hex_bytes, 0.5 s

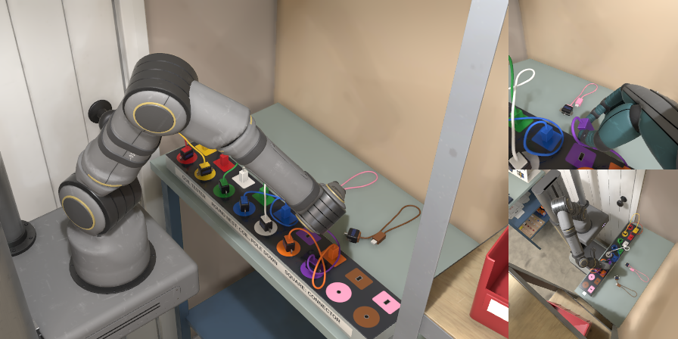R 117 867 918, -34 83 44, 76 -3 65, 5, tips 12 26 104, 14 51 105, 6 37 55. Base. Camera 1838, 1 65 76, 100 -1 0

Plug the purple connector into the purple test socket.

78C7E18D37FE821832FFF800800800800800800800800800800800800
